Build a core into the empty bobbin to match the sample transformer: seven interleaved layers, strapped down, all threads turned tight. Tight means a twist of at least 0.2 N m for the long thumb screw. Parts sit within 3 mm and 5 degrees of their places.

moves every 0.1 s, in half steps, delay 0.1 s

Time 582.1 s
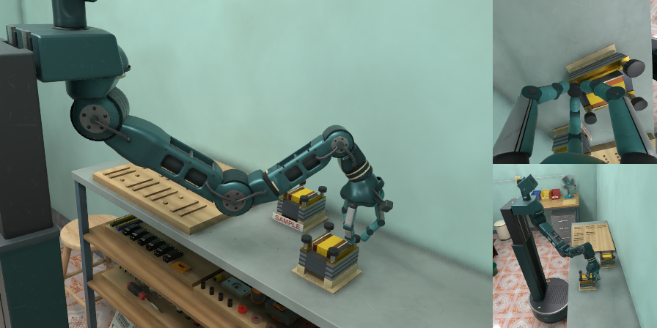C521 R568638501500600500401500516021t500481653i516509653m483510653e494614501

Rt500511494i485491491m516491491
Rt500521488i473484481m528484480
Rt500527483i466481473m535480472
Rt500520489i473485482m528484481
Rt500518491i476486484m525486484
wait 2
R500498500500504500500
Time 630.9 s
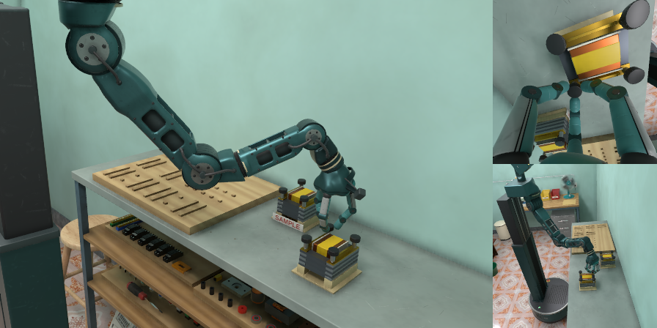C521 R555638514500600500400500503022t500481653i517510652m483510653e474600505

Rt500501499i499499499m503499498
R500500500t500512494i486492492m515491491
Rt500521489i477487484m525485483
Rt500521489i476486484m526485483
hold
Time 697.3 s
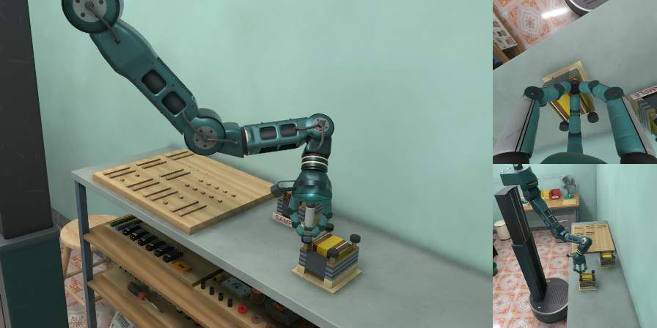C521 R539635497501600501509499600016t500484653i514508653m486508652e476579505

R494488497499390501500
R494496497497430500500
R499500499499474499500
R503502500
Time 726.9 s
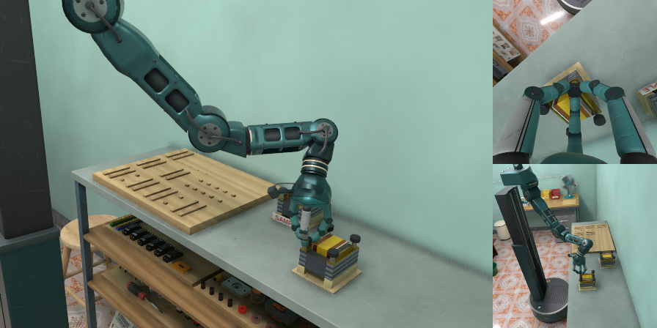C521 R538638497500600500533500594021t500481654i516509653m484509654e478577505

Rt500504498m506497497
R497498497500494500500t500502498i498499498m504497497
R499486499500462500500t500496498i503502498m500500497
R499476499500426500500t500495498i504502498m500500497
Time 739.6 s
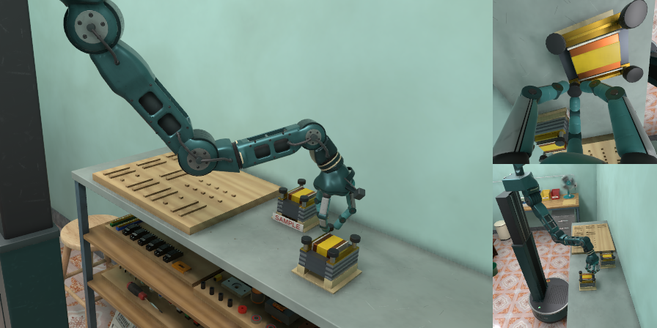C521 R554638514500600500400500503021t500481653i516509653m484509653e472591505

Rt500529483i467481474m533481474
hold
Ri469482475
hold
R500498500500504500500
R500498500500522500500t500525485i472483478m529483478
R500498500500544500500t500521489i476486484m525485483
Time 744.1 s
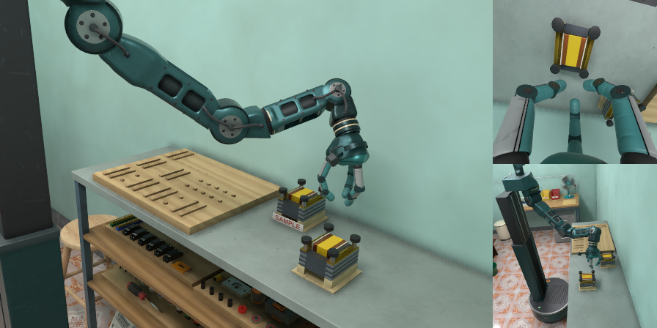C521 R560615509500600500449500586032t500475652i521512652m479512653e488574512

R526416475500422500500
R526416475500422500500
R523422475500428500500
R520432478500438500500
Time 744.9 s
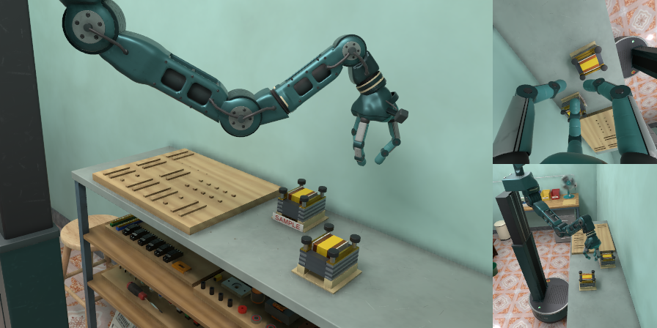C521 R568588501500600500401500516032t500475652i521512652m479512653e495566501

hold
hold
hold
R500506500e500506500
R500516500e500516500
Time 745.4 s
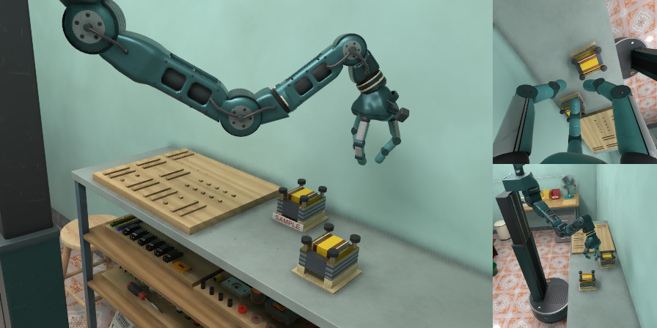C521 R568588501500600500401500516032t500475652i521512652m479512653e495566501

R500528500e500530500
R500540500e500540500
R500548500e499546499
R500554500e497548500
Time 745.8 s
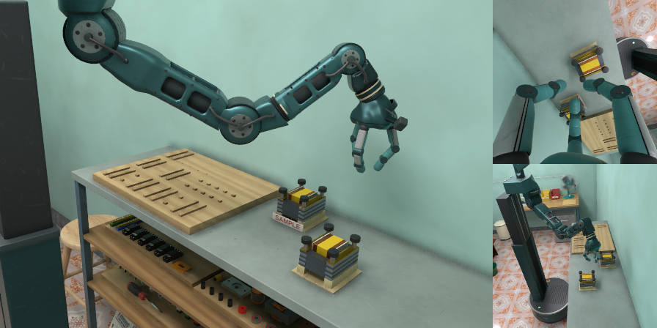C521 R568594501500600500401500516032t500475652i521512652m479512653e495571501

R500550500e497546500
R500542500e500542500
R500540500e500542500
R500542500e500542500
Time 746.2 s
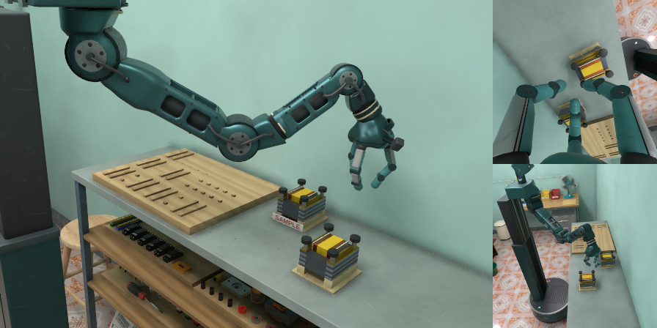C521 R568604501500600500401500516032t500475652i521512652m479512653e495581501

R500540500e500540500
R500536500e500538500
R499538501e500540500
R499540501e500542500
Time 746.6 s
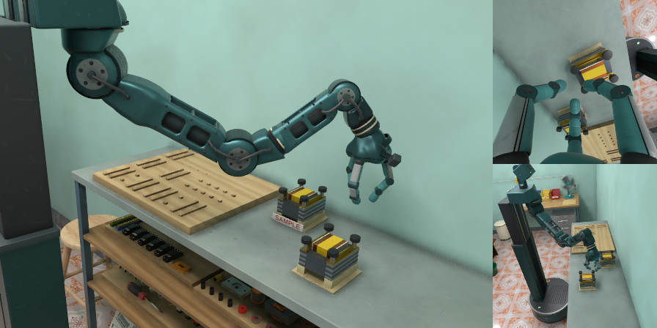C521 R568613501500600500401500516032t500475652i521512652m479512653e495590501

R500542500e500542500
R500538500e501540499
R500542500e500542500
R500540500e500542500
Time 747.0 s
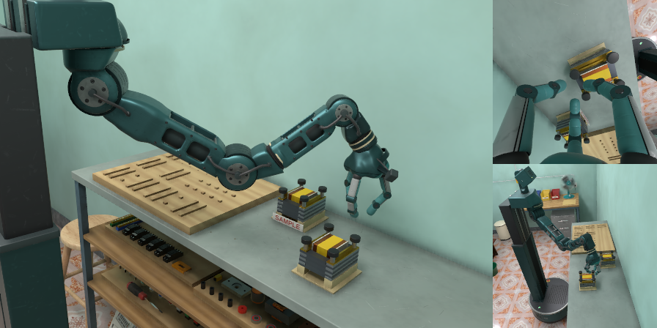C521 R568622501500600500401500516032t500475652i521512652m479512653e495599501

R500542500e500542500
R500538500e501540499
R500532500e503536500
R500518500e503524500
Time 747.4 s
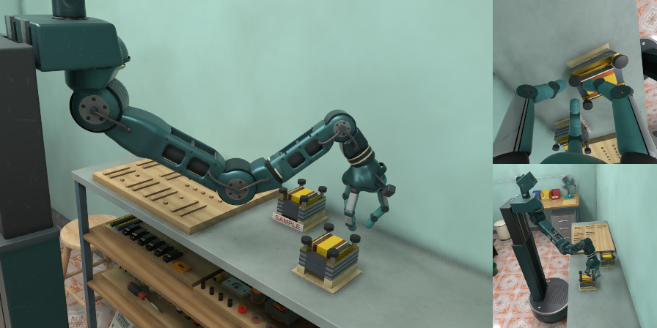C521 R568630501500600500401500516032t500475652i521512652m479512653e495608501

hold
hold
hold
hold
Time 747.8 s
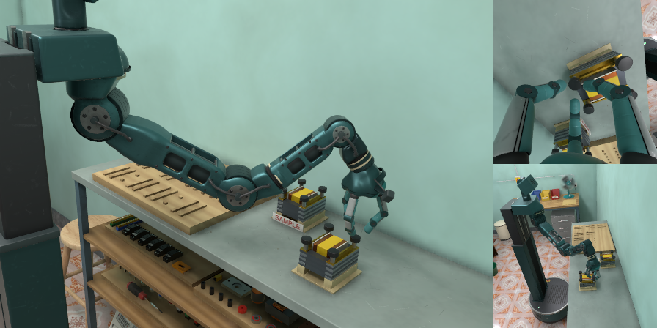C521 R568632501500600500401500516032t500475652i521512652m479512653e496611501

hold
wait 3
R500510500t500502500i498499500m503498499
R500520500t500506498i493496497m508495497
R500524500t500502499i498499499m503498499
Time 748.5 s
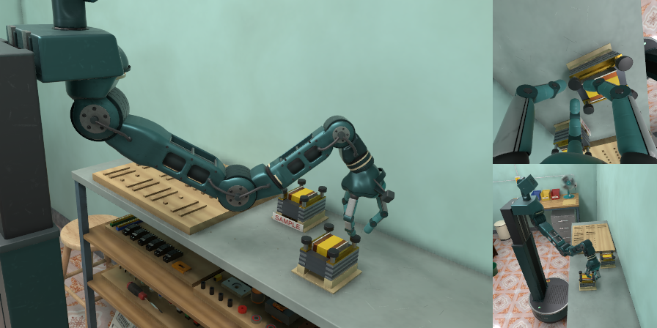C521 R568633501500600500401500516031t500476652i521512652m480512652e495611501

R500520500t500499501i501501501m498501501
R500516500
R500512500
hold
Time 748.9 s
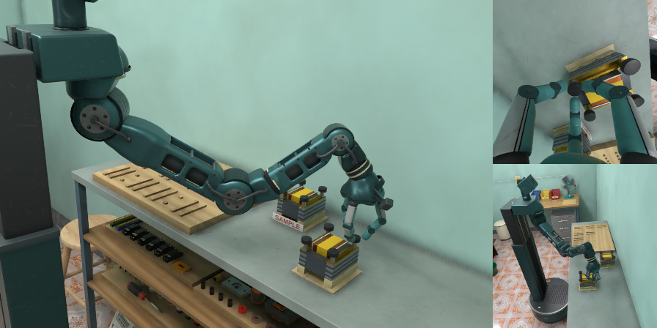C521 R568638501500600500401500516028t500477652i519511652m481511652e494613501

hold
R500502500
hold
Rt500504500i497499500m503499500
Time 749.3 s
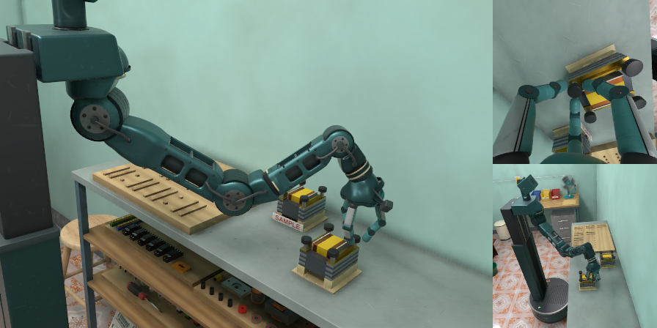C521 R568639501500600500401500516029t500477653i520512653m480511653e494614501

Rt500506500i496497500m504497500
Rt500506500i495497500m505497500
Rt500506500i495497500m505497500
Rt500501500i498499500m500500499
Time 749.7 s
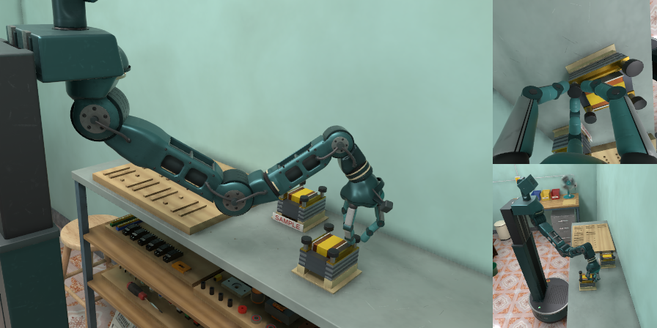C521 R568639501500600500401500516022t500481653i517510653m483510653e494614501

Rt500512494i487492492m514492492
Rt500522487i474485482m527485482
Rt500523487i473485481m528484481
R499498501t500520489i476486484m526485483
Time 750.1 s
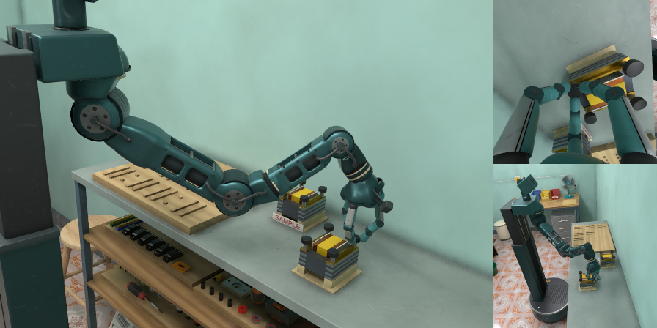C521 R568639501500600500401500516017t500483652i515508652m484509652e494614501

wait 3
R499498501500502500500
R499498501500520500500
R499498501500540500500
R499498501500558500500t500523487i473485481m528484480
R500498500500568500500t500525485i470483478m530482478
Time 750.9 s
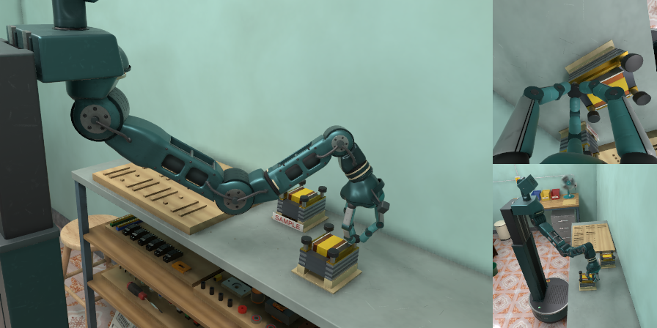C521 R568639501500600500404500529018t500483652i515508652m485509652e494613502

R500498500500572500500t500528482i468482474m533481474
R499498501500572500500
R499498501500572500500t500527483i467481474
R499498501500572500500
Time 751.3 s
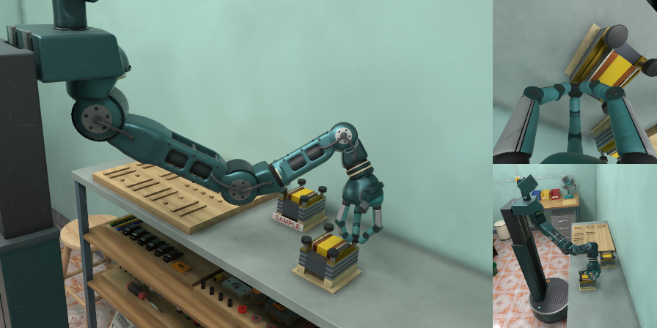C521 R569639501500600501430499572017t500484652i515509652m485509652e496608506

R499498501499574499500
R500498503499572501500
R500498503499564501500
R499498501500554500500
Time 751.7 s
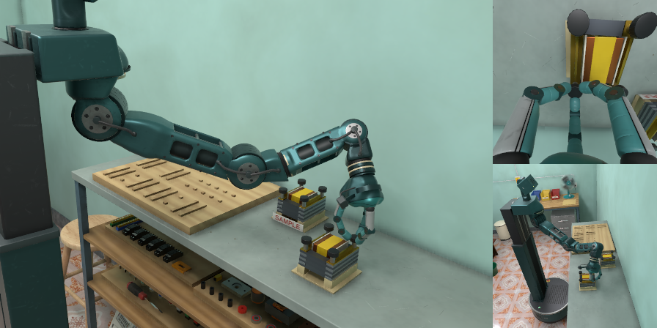C521 R568639501500600500475500597017t500484652i515509652m485509652e501598509

R499498501500534500500
hold
hold
hold
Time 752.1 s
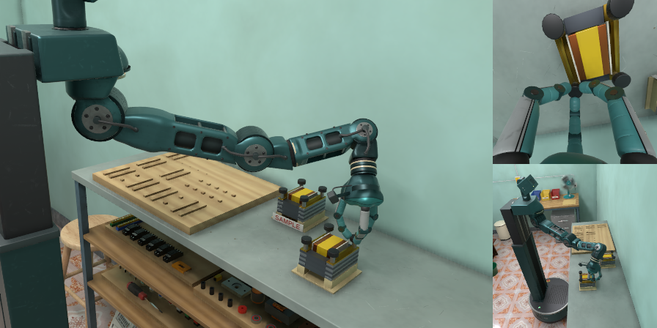C521 R568639501500600500499500600017t500484652i515509652m485509652e503589509

Rt500514493i482490489m518490489
Rt500499500i499500500m501500500
Ri501500500m499500500
Rt500499500i501501500m499500500
Rt500499499i501501499m499501499
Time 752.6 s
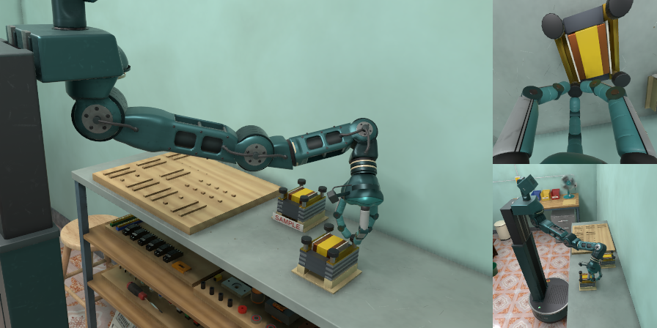C521 R568639501500600500500500600021t500482652i517510653m483510652e503589509

Rt500498499i501501499m498501499
Rt500497500i502501500m497501500
Rt500498500m498501500
hold
Rt500499500i501501500
hold
Rt500498501m499500501
hold
R500498500t500493500i506503500m494503500
R500492500t500488500i510506500m490506500
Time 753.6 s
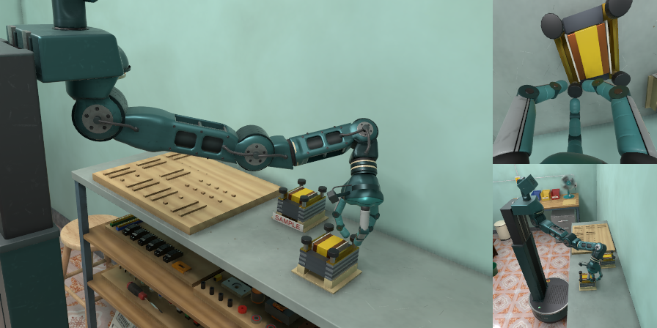C521 R568639501500600500500500600029t500477652i520511652m480512652e504589509

R499482504500498500500t500484500i514508500m486508500
R496472513500492500500t500483500i516509500m484509500
R493464529500484500500t500483500i517510500m484509500
R489460547500474500500t500482500i517510500m484509500
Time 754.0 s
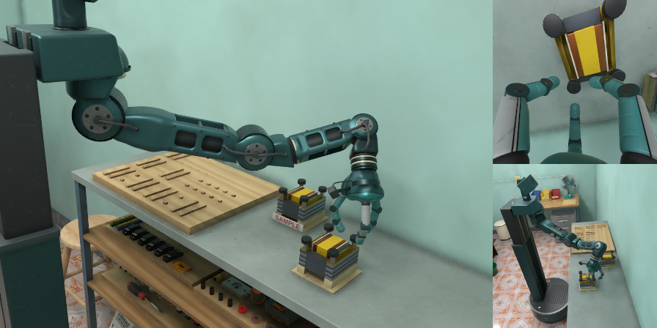C521 R568635502500600500497500600060t500460653i533519652m467519653e503589510

R484458564500464500500t500484500i514508500m486508500
R482458578500456500500t500490500
R480458583500452500500
R480458583500450500500i502501500
